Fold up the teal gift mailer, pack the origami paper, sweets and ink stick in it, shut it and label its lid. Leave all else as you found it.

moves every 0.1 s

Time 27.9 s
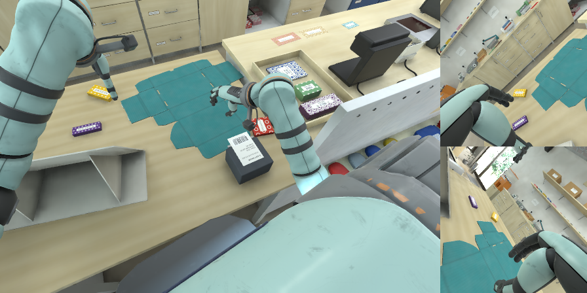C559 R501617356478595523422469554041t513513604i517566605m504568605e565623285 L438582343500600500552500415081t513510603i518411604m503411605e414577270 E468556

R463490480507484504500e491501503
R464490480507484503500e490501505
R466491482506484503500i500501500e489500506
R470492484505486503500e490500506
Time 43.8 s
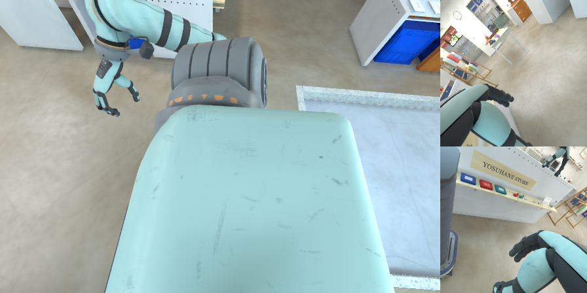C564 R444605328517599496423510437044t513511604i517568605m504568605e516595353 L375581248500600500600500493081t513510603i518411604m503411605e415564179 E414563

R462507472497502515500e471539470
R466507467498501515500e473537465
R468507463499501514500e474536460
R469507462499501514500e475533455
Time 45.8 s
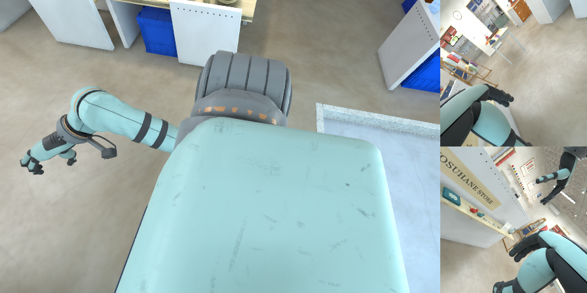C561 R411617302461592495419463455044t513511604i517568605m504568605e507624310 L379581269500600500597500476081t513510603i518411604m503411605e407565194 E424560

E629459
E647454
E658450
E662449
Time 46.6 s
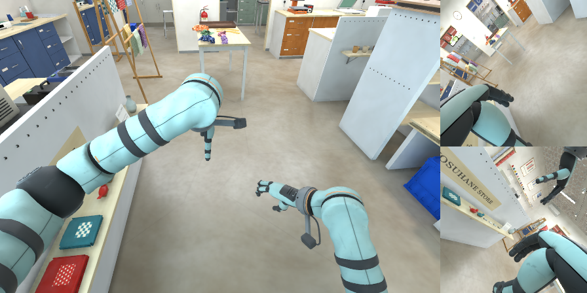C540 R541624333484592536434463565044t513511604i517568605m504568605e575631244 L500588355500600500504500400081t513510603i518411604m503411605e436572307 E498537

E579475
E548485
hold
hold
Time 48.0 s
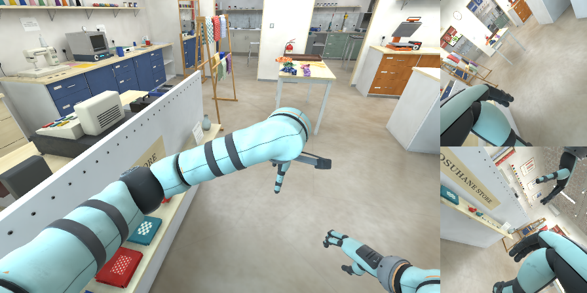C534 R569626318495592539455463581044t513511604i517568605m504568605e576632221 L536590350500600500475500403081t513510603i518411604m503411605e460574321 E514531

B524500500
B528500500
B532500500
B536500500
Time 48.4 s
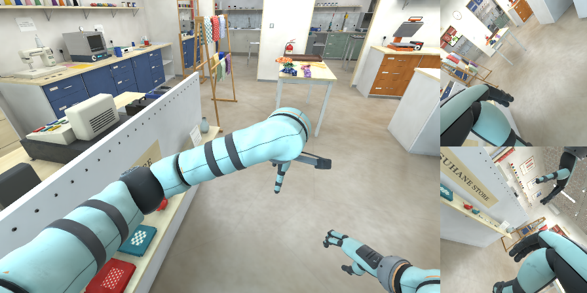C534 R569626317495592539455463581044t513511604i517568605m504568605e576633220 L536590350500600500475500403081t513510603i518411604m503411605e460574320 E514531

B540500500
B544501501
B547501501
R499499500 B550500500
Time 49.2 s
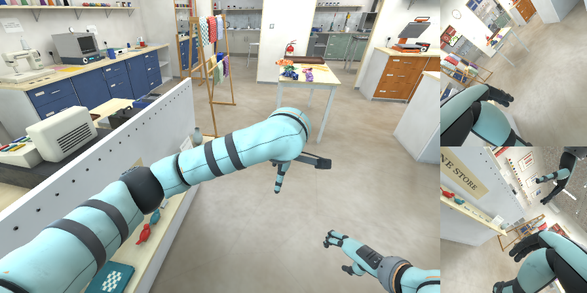C534 R569626317495592539455463581044t513511604i517568605m504568605e576633218 L536590350500600500475500403081t513510603i518411604m503411605e460574319 E514531

B563501501
B565501500
B567500500
B567500500
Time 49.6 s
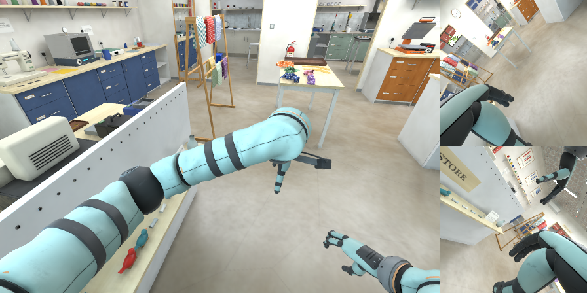C534 R569626317495592539455463581044t513511604i517568605m504568605e576632218 L536590350500600500475500403081t513510603i518411604m503411605e460574318 E514531

B568500500
B569500501
B570500501
B570501500
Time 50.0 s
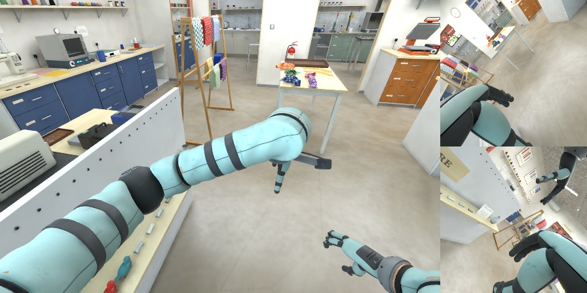C534 R569626317495592539455463581044t513511604i517568605m504568605e575632217 L536590350500600500475500403081t513510603i518411604m503411605e459574318 E514531

B569501500
B568500500
L499498498 B567500501
B567500501
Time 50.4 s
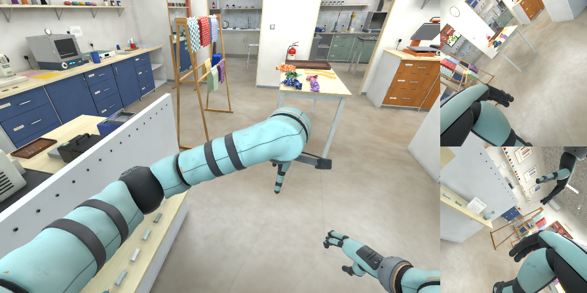C534 R569626317495592539455463581044t513511604i517568605m504568605e576632217 L536590349500600500475500403081t513510603i518411604m503411605e460574318 E514531

B565500500
B563501500
B561501500
B559500500
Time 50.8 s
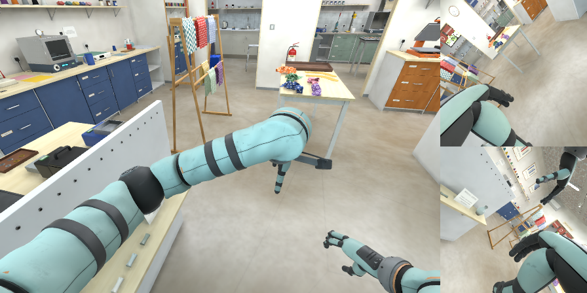C534 R569626317495592539455463581044t513511604i517568605m504568605e576632217 L536590349500600500475500403081t513510603i518411604m503411605e460574318 E514531

B556500501
B553500501
B550500500
B547500500
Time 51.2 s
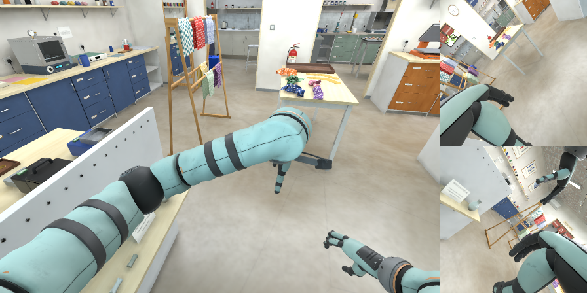C534 R569626316495592539455463581044t513511604i517568605m504568605e576632218 L536590349500600500475500403081t513510603i518411604m503411605e460574319 E514531

B543500500
B539500500
B536501500
B532501500
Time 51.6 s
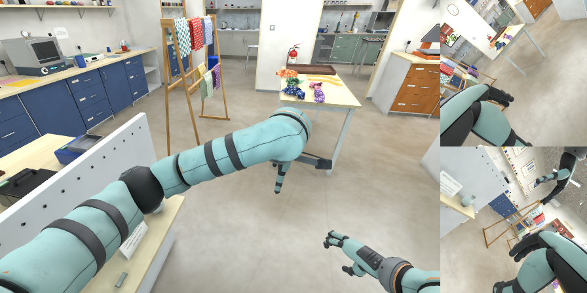C534 R569626316495592539455463581044t513511604i517568605m504568605e576632219 L536590349500600500475500403081t513510603i518411604m503411605e460574319 E514531

B528500500
B523500500
B519500500
B514500500
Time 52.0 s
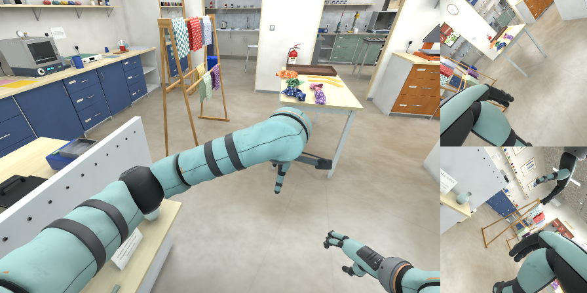C535 R569626316495592539455463581044t513511604i517568605m504568605e576632220 L536590349500600500475500403081t513510603i518411604m503411605e460574321 E514531

B510500500
B505500500
B502500501
B504500501
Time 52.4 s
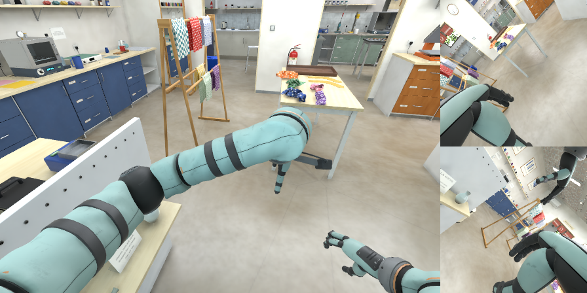C534 R569626317495592539455463581044t513511604i517568605m504568605e576632221 L536590349500600500475500403081t513510603i518411604m503411605e461574321 E514531

B509499501
B513498502
B518498503
B523498503
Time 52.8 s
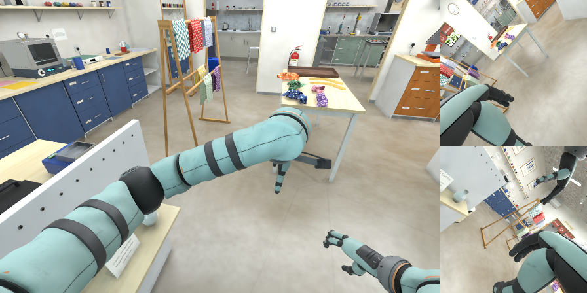C534 R569626317495592539455463581044t513511604i517568605m504568605e576633221 L536590350500600500475500403081t513510603i518411604m503411605e460574321 E514531

B528498503
B532498504
B536497505
B540496506
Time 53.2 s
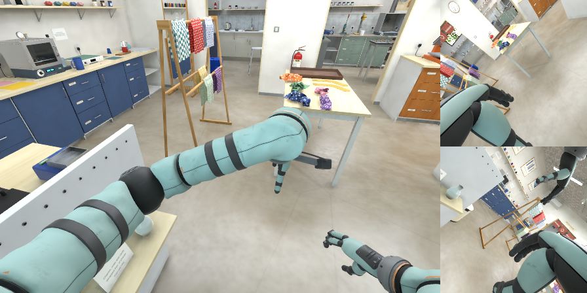C534 R569626317495592539455463581044t513511604i517568605m504568605e576633220 L536590350500600500475500403081t513510603i518411604m503411605e461574320 E514531

B544496506
B548496506
B551496507
B554496508
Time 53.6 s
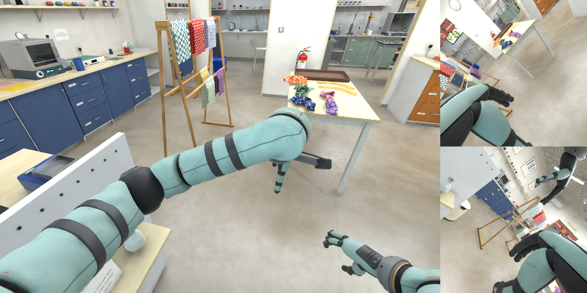C534 R569626317495592539455463581044t513511604i517568605m504568605e575632219 L536590350500600500475500403081t513510603i518411604m503411605e460574319 E514531

B557495508
B560495508
B562495509
B564495509
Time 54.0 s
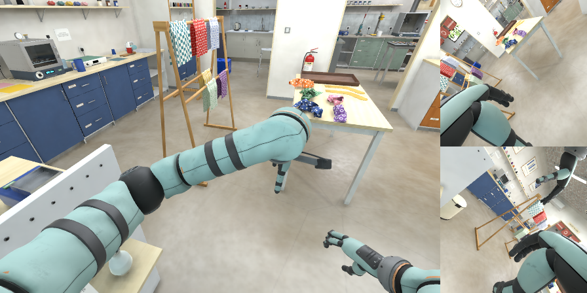C534 R569626317495592539455463581044t513511604i517568605m504568605e575632218 L536590350500600500475500403081t513510603i518411604m503411605e460574319 E514531

B565495509
B566495509
B568494509
B568494509
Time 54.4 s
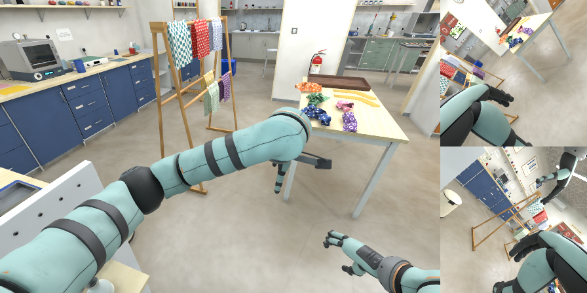C534 R569626317495592539455463581044t513511604i517568605m504568605e575632217 L536590350500600500475500403081t513510603i518411604m503411605e460574318 E514531

B568495509
B569495510
B568494510
B567494509
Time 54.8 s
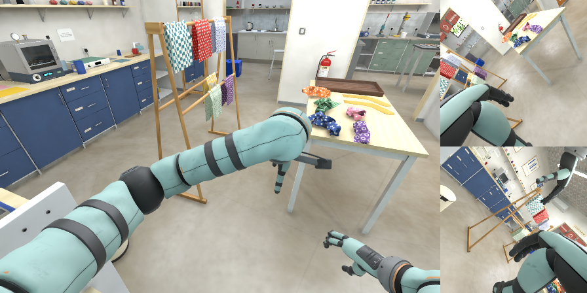C534 R569626317495592539455463581044t513511604i517568605m504568605e575632217 L536590349500600500475500403081t513510603i518411604m503411605e460574318 E514531

B566495509
B565495509
B564495509
B562495508
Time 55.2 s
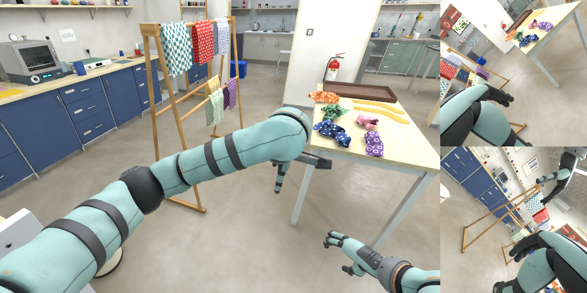C534 R569626317495592539455463581044t513511604i517568605m504568605e575632217 L536590349500600500475500403081t513510603i518411604m503411605e460574318 E514531

B559495508
B556495508
B553495507
B550496507
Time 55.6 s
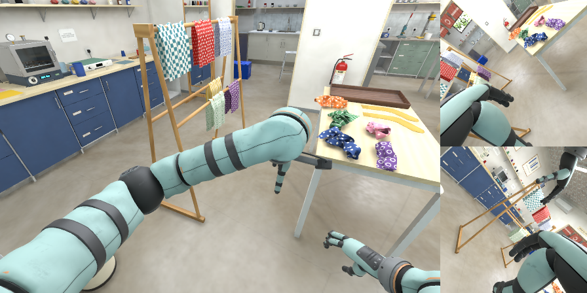C534 R569626316495592539455463581044t513511604i517568605m504568605e575632217 L536590349500600500475500403081t513510603i518411604m503411605e460574319 E514531

B547497507
B543497506
B539496505
B534497505
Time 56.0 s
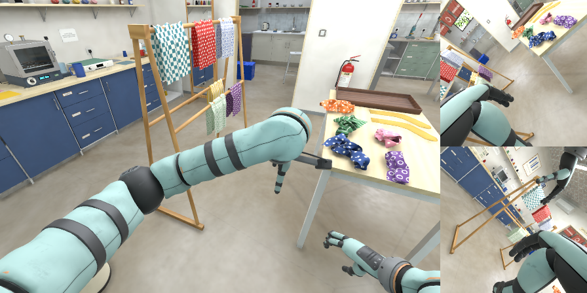C535 R569626316495592539455463581044t513511604i517568605m504568605e576632218 L536590349500600500475500403081t513510603i518411604m503411605e460574319 E514531

B530497504
B527497503
B522498503
B517499503
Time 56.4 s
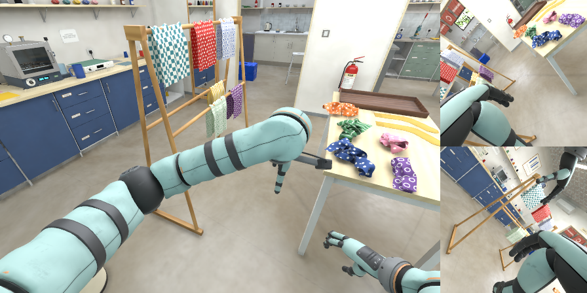C535 R569626316495592539455463581044t513511604i517568605m504568605e576632219 L536590349500600500475500403081t513510603i518411604m503411605e460574320 E514531

B512499502
B507499501
B503500501
B504500504
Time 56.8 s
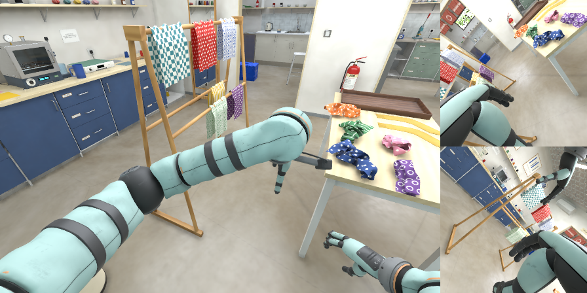C534 R569626316495592539455463581044t513511604i517568605m504568605e576632220 L536590349500600500475500403081t513510603i518411604m503411605e460574321 E514531

B508498511
B514497520
B520497529
B526496537
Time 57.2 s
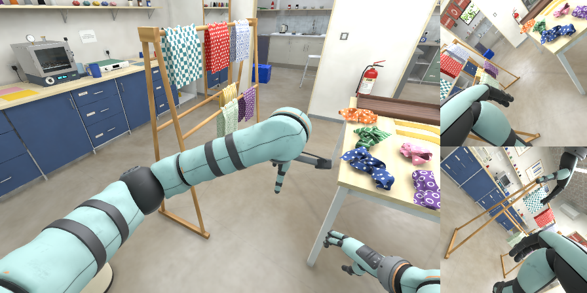C534 R569626318495592540455463581044t513511604i517568605m504568605e576633220 L536590350500600500475500403081t513510603i518411604m503411605e462574322 E514531

B531495544
B536494551
B541494557
B545494562
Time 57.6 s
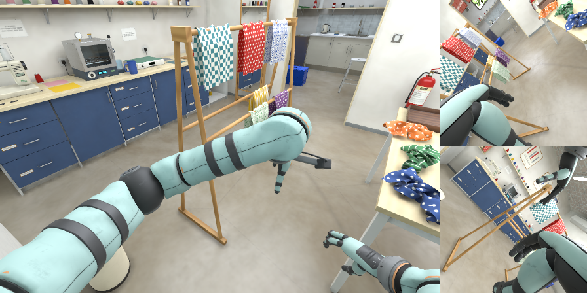C534 R569626317495592539455463581044t513511604i517568605m504568605e575633218 L536590350500600500475500403081t513510603i518411604m503411605e462574321 E514531

B548493568
B551493573
B553493575
B555493577
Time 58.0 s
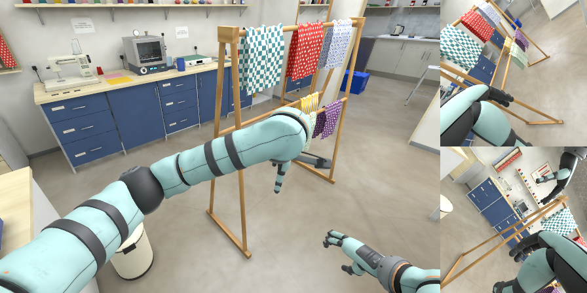C534 R569626317495592539455463581044t513511604i517568605m504568605e574632217 L536590350500600500475500403081t513510603i518411604m503411605e461574320 E514531

B557493579
B557493580
B556493580
B555493578
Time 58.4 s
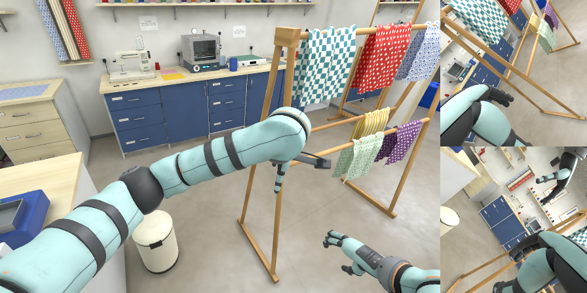C534 R568626317495592539455463581044t513511604i517568605m504568605e574632216 L535590349500600500475500403081t513510603i518411604m503411605e461574320 E514531

B554493576
B552494573
R498498499 B550494570
B546493565
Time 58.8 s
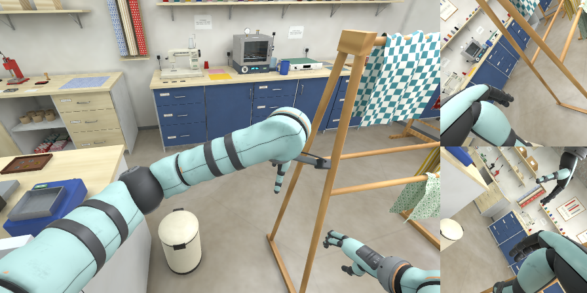C534 R569626317495592539455463581044t513511604i517568605m504568605e575632216 L535590349500600500475500403081t513510603i518411604m503411605e461574320 E514531

B542494559
B538495553
B533495546
B528495539
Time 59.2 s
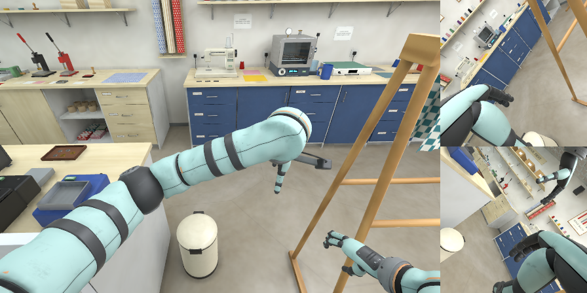C535 R569626316495592539455463581044t513511604i517568605m504568605e575632217 L536590349500600500475500403081t513510603i518411604m503411605e461574320 E514531

B522496531
B516497523
B510498515
B505499507
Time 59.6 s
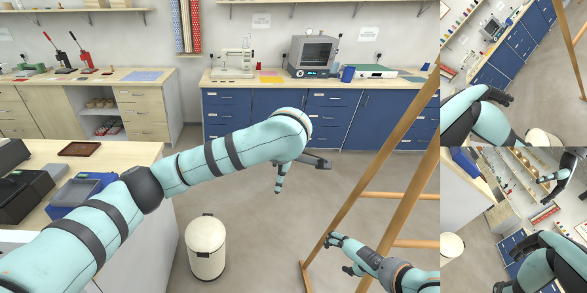C535 R569626316495592539455463581044t513511604i517568605m504568605e576632219 L536590349500600500475500403081t513510603i518411604m503411605e460574320 E514531

hold
hold
hold
hold
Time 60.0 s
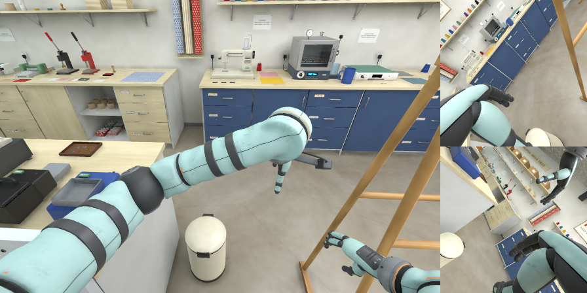C534 R569626317495592539455463581044t513511604i517568605m504568605e577632221 L536590349500600500475500403081t513510603i518411604m503411605e461574322 E514531

hold
B501500502
B503498508
B505495516
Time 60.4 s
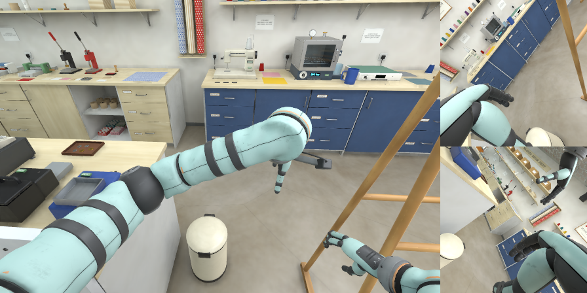C534 R569626317495592539455463581044t513511604i517568605m504568605e577632221 L536590350500600500475500403081t513510603i518411604m503411605e461574322 E514531

B509492526
B513489536
B515487545
B518485553
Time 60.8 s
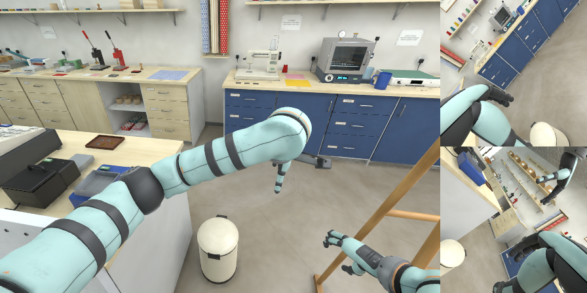C534 R569626317495592539455463581044t513511604i517568605m504568605e575632219 L536590350500600500475500403081t513510603i518411604m503411605e462574322 E514531

B521483560
B523481566
B525480571
B527480575
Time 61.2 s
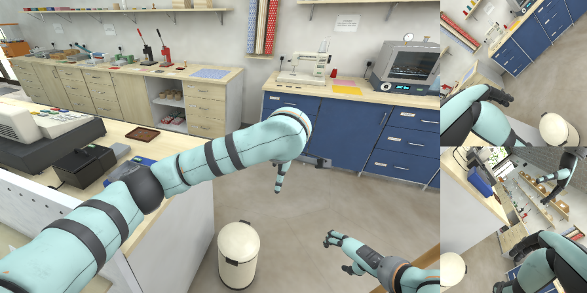C534 R569626317495592539455463581044t513511604i517568605m504568605e575633219 L536590350500600500475500403081t513510603i518411604m503411605e462574322 E514531

B528479577
B527478577
B527479577
B527479576
